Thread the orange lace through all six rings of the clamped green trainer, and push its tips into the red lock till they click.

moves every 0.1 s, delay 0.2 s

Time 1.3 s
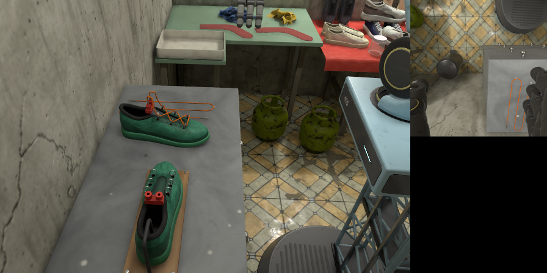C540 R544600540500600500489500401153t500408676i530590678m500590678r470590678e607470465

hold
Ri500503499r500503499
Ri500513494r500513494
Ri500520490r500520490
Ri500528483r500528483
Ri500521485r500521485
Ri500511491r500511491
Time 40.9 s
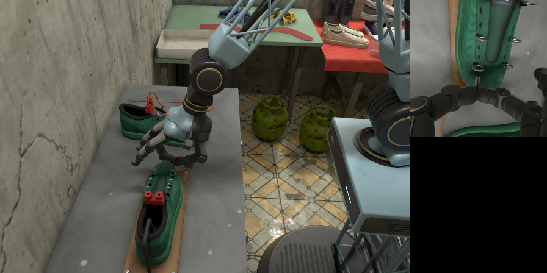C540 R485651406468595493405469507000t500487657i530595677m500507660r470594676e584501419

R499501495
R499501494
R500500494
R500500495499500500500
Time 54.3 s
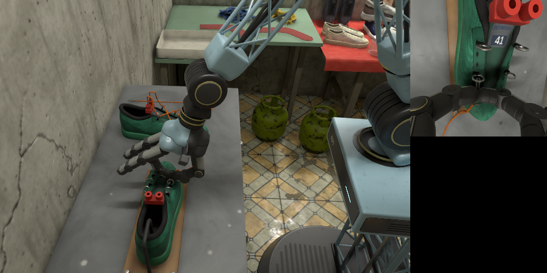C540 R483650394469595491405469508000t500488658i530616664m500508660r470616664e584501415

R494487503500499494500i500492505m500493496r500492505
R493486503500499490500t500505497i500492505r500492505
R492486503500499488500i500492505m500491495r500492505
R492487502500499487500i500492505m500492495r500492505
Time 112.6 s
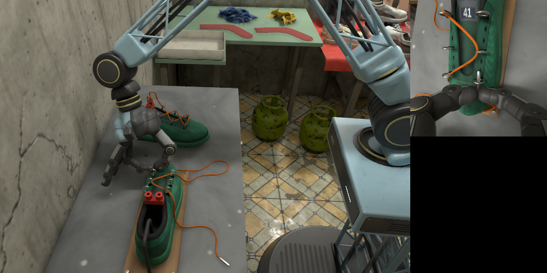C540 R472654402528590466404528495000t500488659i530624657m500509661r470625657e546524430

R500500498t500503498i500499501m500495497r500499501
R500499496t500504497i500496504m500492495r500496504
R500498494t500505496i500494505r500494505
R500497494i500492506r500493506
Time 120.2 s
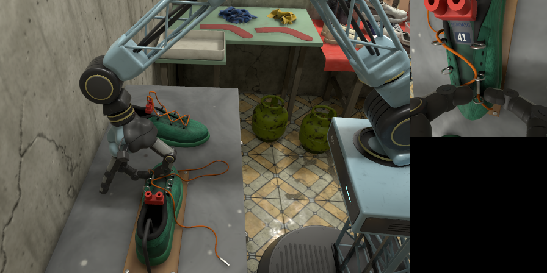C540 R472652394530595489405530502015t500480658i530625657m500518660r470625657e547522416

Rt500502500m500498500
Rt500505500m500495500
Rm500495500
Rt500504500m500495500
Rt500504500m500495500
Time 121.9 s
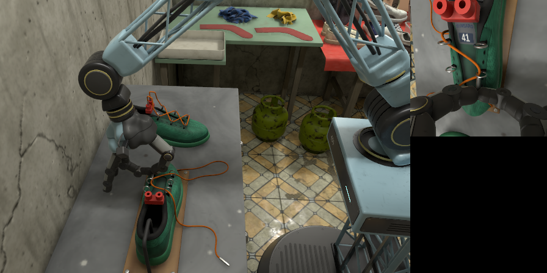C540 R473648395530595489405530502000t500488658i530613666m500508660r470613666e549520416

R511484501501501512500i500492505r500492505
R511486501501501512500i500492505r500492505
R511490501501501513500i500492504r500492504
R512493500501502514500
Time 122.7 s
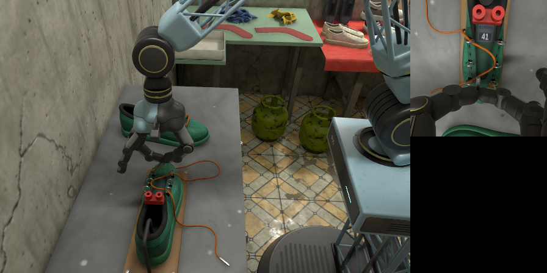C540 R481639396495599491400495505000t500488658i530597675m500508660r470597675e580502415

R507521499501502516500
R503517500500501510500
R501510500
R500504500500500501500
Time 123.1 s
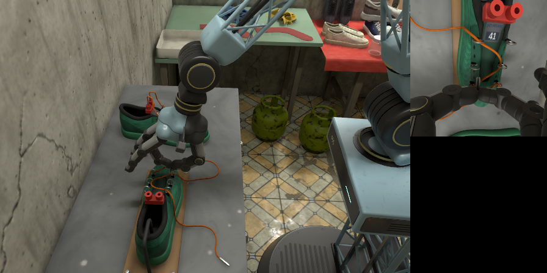C540 R484645395471595493405471507000t500488658i530595676m500508660r470595676e587500413

hold
hold
R500502498
R500503496
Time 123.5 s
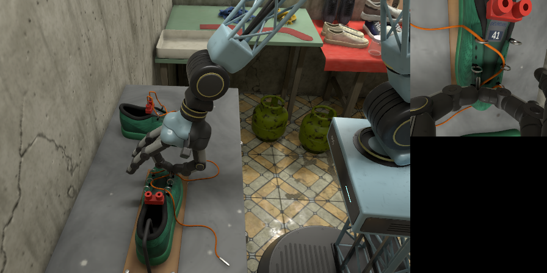C540 R484647395469595493405469507000t500488658i530595676m500508660r470595676e586500413

R500504496501500500500
R500503496
R500502495
R500500495499500500500
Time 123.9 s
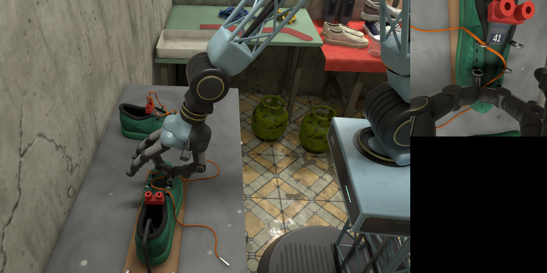C540 R484649394469595494405469507000t500488658i530595676m500508660r470595676e585500412

R500500495496500500500
R500501496492500500500
R500502497490500501500e498501517
R500501497490500501500
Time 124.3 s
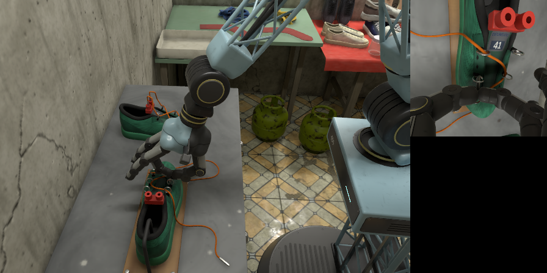C540 R484649391469594490405469508000t500488658i530595676m500508660r470595676e584500414

R500501494489500500500e496502519
R500502495488500500500e494503519
R499501497491500501500e496502514
hold
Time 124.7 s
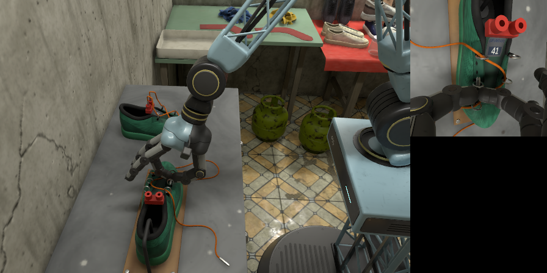C540 R484650389468592476405470513000t500488658i530595676m500508660r470595676e583501422

R500500498
hold
Rt500508495m500487492
Rt500503499m500495498
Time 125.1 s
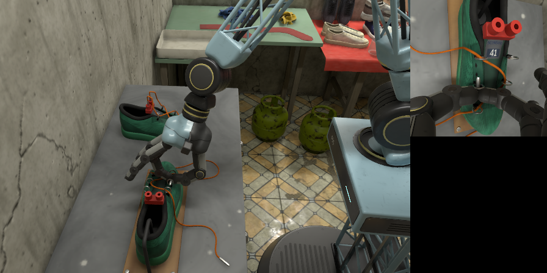C540 R484650389467590471406470515000t500488658i530595676m500508660r470595676e582501424

Rt500499500m500501500
hold
Rt500498500
Rm500502500
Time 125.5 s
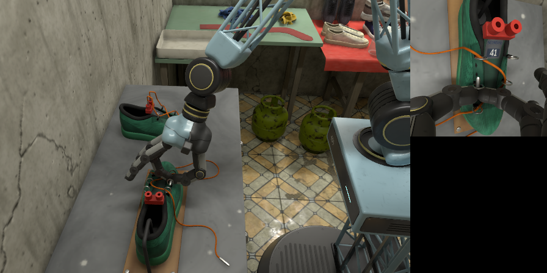C540 R484650389467590471406470515000t500487658i530595676m500508660r470595676e582501424

Rt500496500m500504500
Rt500492500i500510495m500510500r500510495
Rt500491500i500519489m500511500r500519489
Rt500492500i500520488m500509500r500520488
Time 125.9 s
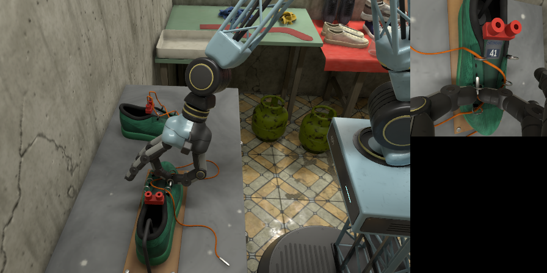C540 R484650389467590471406470515006t500483658i530597675m500512660r470597675e582501424

Rt500498500i500518488m500502500r500518488
Rt500502500i500512491m500498500r500512491
Ri500508494r500508494
R500501502t500503500i500504496r500504496
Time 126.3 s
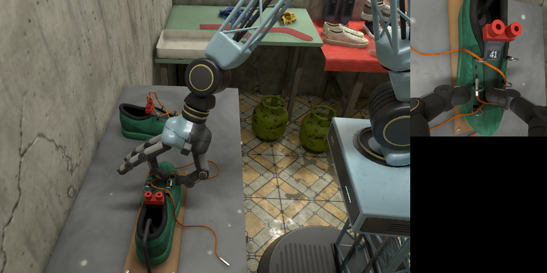C540 R484650389467590471406470515018t500478658i530620661m500519660r470620661e582501423

R500502504i500502498r500502498
R500502505499500500500
R500502505i500503497
R499503506499500500500i500503497r500503497
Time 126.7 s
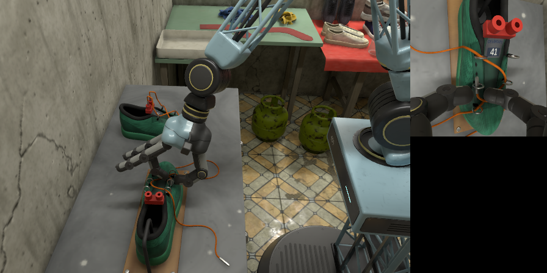C540 R484650390467590471406470515014t500481658i530620661m500517660r470620661e582502424

R499503505r500503497
Ri500503497r500503497
Ri500503497r500503497
Ri500503497r500503497
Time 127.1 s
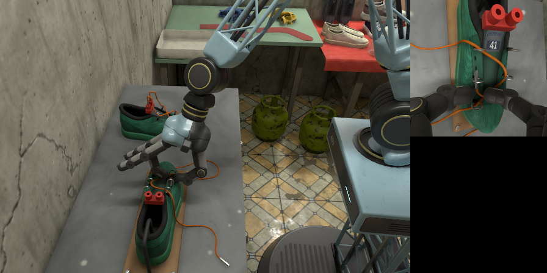C540 R484652392467589470406470515014t500481658i530619662m500517660r470619662e581502426

Ri500503497r500503497
Rt500501500i500507494m500498500r500507494
R500500499t500505500m500495500r500508493
Rm500495500
R500500499m500495500
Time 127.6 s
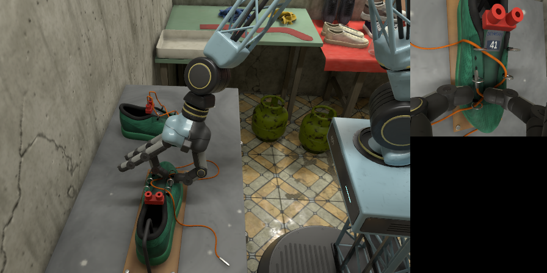C540 R484651392467589470406470515011t500482658i530621660m500516660r470620661e581502426

Rt500504500m500495500
Rt500504500m500495500
Rt500504500m500495500
Rt500504500m500495500
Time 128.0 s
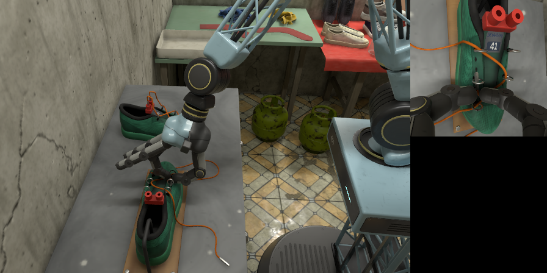C540 R484652391467589470406470515000t500487658i530624658m500510660r470621660e581502426

Rt500504500m500494500
Rt500505499m500494499
Rt500502498m500496497
R500499498t500505497i500498501m500492495r500501499
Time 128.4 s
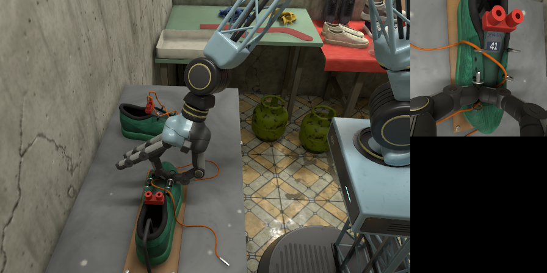C540 R484651391467589470406470515000t500488660i530624658m500508662r470621660e581502426

R501498495t500504497i500495504m500493496r500497502
R501496494i500494505m500493496r500496503
R501496494r500497502
Ri500499500
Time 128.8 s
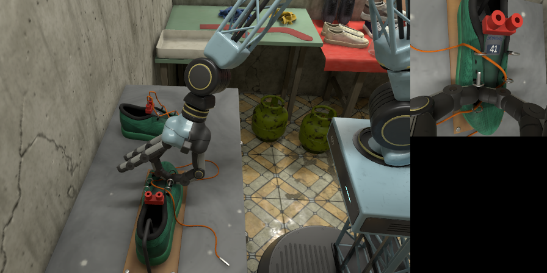C540 R484651390467589470406470515000t500488659i530616665m500508662r470615665e582502425

Rr500502498
Rt500505497i500500499m500492495r500502498
Ri500501499m500491495r500502499
Rt500506496i500501499m500490494r500501499
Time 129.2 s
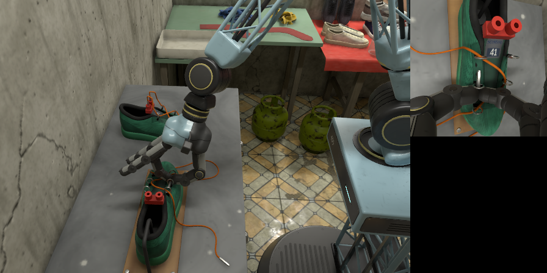C540 R484650389467589470406470515000t500488659i530610669m500508662r470610669e582502425

Ri500501499r500501499
Ri500504497m500490494r500502499
Rt500501497i500509493m500496495
Rt500492500i500509494m500508498r500514490
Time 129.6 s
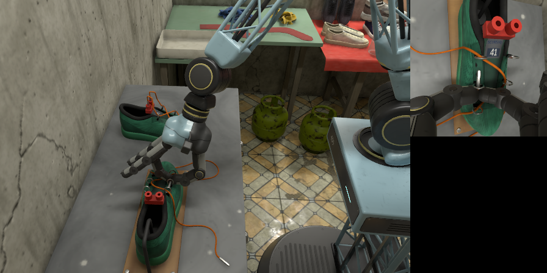C540 R484650389467589470406470515000t500488659i530605672m500508662r470606672e582502425

Rt500486499i500514489m500515498r500511492
Rt500485500i500513490m500517500r500514488
Ri500508493
Rt500495500i500506495m500505501r500505496
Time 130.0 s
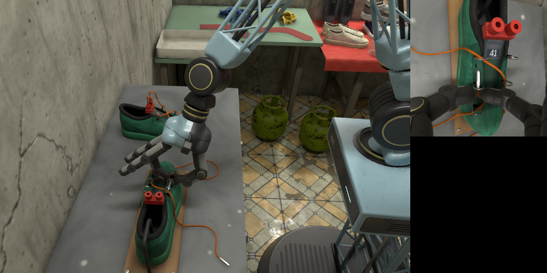C540 R484650389467589470406470515019t500478658i530615665m500520660r470618663e582502425

Rt500499500i500505496m500501500r500503497
Ri500504497r500505496
Ri500505496
Ri500504496
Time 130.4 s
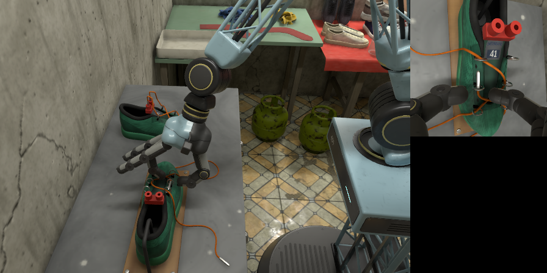C540 R484650389467589470406470515028t500473658i530621661m500525660r470622659e582502425

R501500497503500499500r500501499
R500499493507500499500e502498483
R500498491509500500500e503498480
R500499493509500500500e503498478
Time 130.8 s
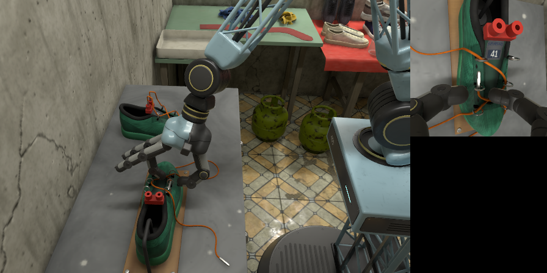C540 R484650387468591474405471514028t500473658i530624657m500524660r470624657e582501421

R500499493509500500500e503499477
R500499492509500499500e503500478
R500499494507500500500
R499499498
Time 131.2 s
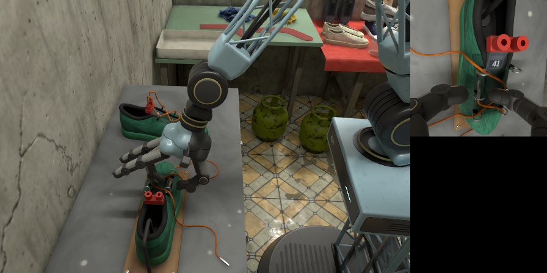C540 R484650385468594486405470510028t500473658i530625657m500524660r470625657e583501412

R500500500501500500500
hold
hold
hold
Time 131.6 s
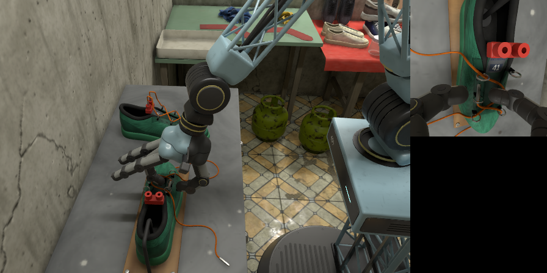C540 R484649384468594489405469509028t500473658i530625657m500524660r470625657e584501410

R500499500t500502500m500498500
R500498500t500505500m500495500
hold
Rt500504500m500495500
Rt500503500m500495500
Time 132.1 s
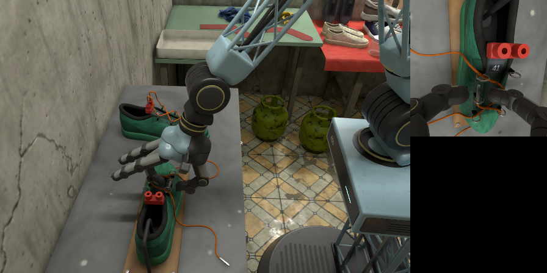C540 R484649384468594489405469509023t500476658i530625657m500522660r470625657e584501410

Rt500503500m500495500
R500500500t500503500m500495500
Rt500504499m500495500
Rt500504499m500495500
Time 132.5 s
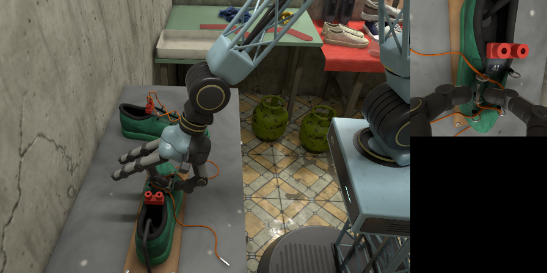C540 R484649384468594489405469509013t500479658i530625657m500516660r470625657e584501410

Rt500504500m500495500
Rt500504500m500495500
Rt500504500m500496500
Rt500505500
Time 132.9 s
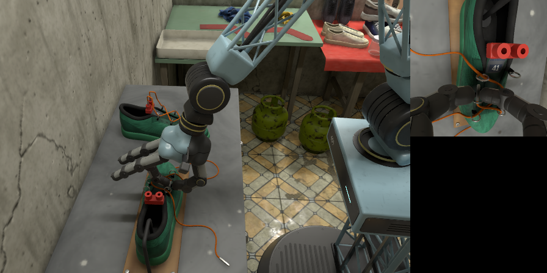C540 R484649384468594489405469509003t500483658i530625657m500510660r470625657e584501410

Rt500505500
Rt500502500m500499500
R499499499t500502498i500498502m500495497r500498501
R498494495498500500500t500504496i500494505m500491494r500493506
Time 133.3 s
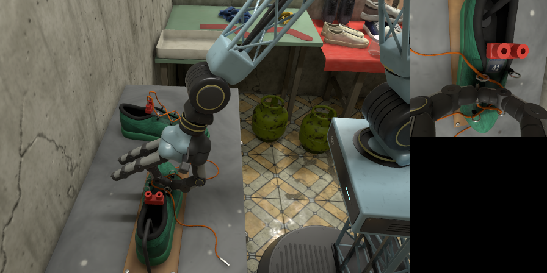C540 R484649384468594489405469509000t500487659i530625657m500508661r470625657e584501410

R497489492496500500500t500506495i500493506m500488492r500493506
R498487495496500500500t500504497i500492506m500492495r500492506
R499488499496500500500t500502498i500492506m500495497r500492506
R499491502496500501500i500492506m500494497r500492506
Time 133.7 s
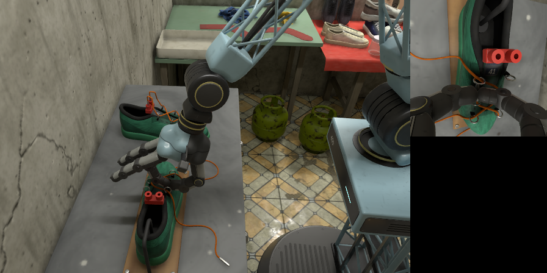C540 R483646382468594486405469510000t500487658i530619662m500507660r470618662e586500412

R499498501495500501500i500492505m500495497r500492505
R499506499495500500500i500492505r500492505
R498512497496500500500i500492505r500492505
R499511497496500500500i500492505r500492505
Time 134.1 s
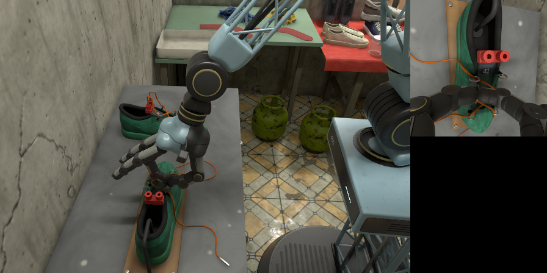C540 R483644382467592480406469512000t500487658i530609669m500507660r470608669e586500415

R500507498496500500500i500492504r500494503
R500503499497500500500
hold
Rr500499500
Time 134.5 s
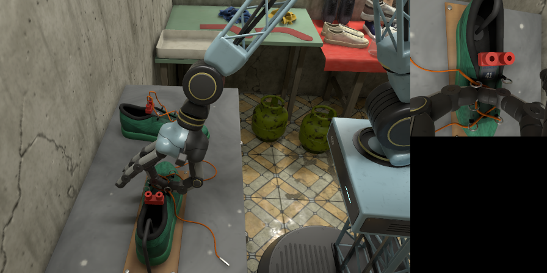C540 R482648380467591475406470514000t500486657i530599674m500507660r470600674e582501419

hold
hold
Rt500501499i500507496m500499498r500507497
Rt500497500i500519489m500506500r500519489
Rt500494500i500520487m500510500
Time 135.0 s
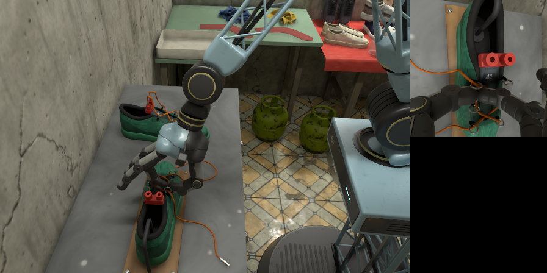C540 R482648380468591474406470514000t500486657i530598675m500507660r470598674e582501419

Rt500494501i500516489m500510501r500516489
Ri500512491r500512491
hold
hold
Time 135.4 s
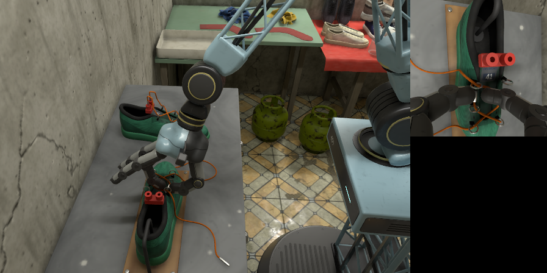C540 R482648380468591474406470514012t500482658i530619661m500516660r470619662e582501419

R500500501501500500500
R501501502505500500500
R502501502508500499500
R502500501510500499500e503499482
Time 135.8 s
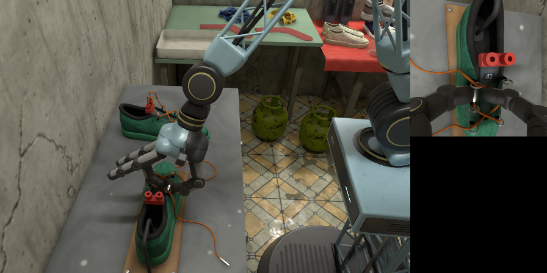C540 R482648381468591475406470514014t500481658i530625657m500518660r470623658e582501417

R501501504508500500500
R501503507
R501504506
R501502503501500500500
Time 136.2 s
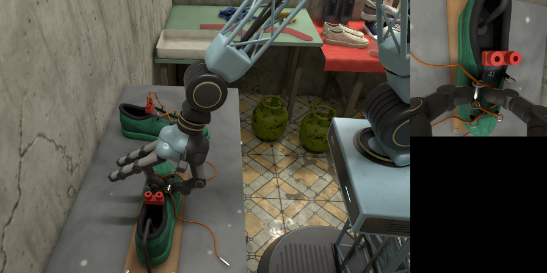C540 R483648382468594486405469510015t500480658i530625657m500518660r470623658e583501412

hold
hold
R500500500
hold
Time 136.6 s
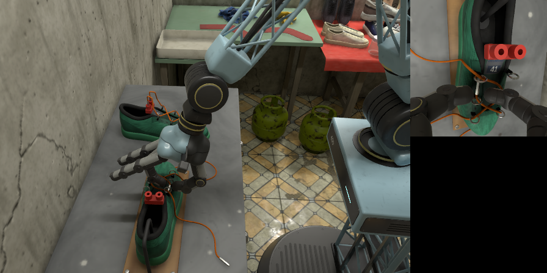C540 R483649383468594487405469510015t500480658i530625657m500518660r470623658e583501412

hold
hold
hold
hold
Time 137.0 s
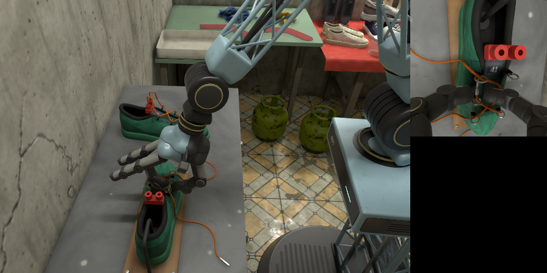C540 R483649383468594487405469510015t500480658i530625657m500518660r470623658e583501412

hold
hold
hold
Rt500503500m500498500
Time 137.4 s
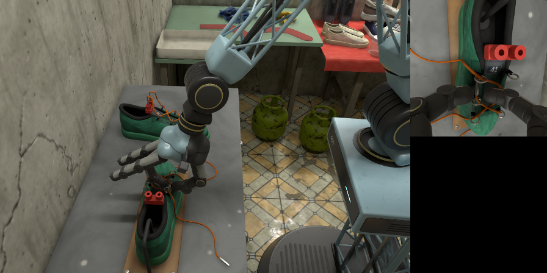C540 R483649383468594487405469510015t500480658i530625657m500518660r470623658e583501412

Rt500506500m500495500
Rm500495500
Rt500505500m500495500
Rt500504500m500495500
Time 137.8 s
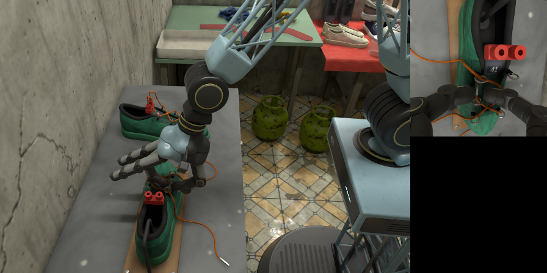C540 R483649383468594487405469510008t500484658i530625657m500515660r470623658e583501412

Rt500504500m500495500
Rt500498500m500495500
Rt500501498i500499501m500496497r500500499
Ri500497503r500498501
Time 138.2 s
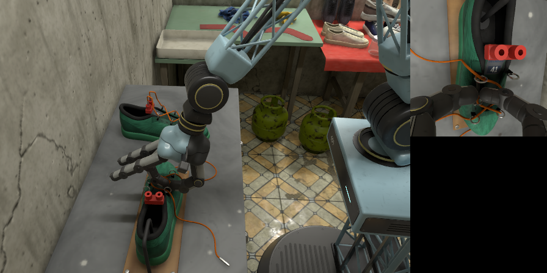C540 R483649383468594487405469510000t500488658i530625657m500510661r470623658e583501412

Rt500504498i500496504m500496497r500498502
R501499501t500504499i500496504r500499500
R501494501t500504499i500496503m500495498r500501499
R500490502t500504498i500497503m500494497r500499500
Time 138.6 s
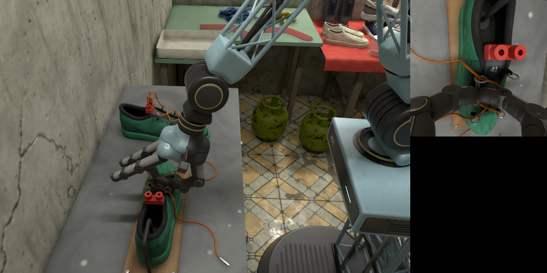C540 R483649383468594487405469510000t500488657i530622660m500509659r470618663e583501412

R498488503t500504498i500496503m500493496r500501500
R496487504500500499500t500505497i500493505m500492495r500499500
R492485504499499494500t500504498i500492506m500493496r500498502
R490485503499498490500i500492505r500493505
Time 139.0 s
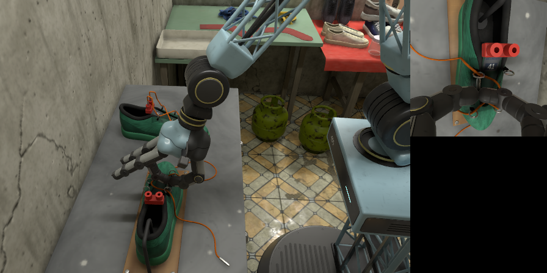C540 R483645384468594487405469509000t500488658i530617664m500509660r470615665e586500413

R489486503499498488500t500505497i500492505m500492495r500492505
R489487503499498487500t500504498i500492505m500493496r500493505
R489490502498498487500t500505497i500492505m500492495r500495503
R488494502498498486500t500506497i500493504m500490495r500496502
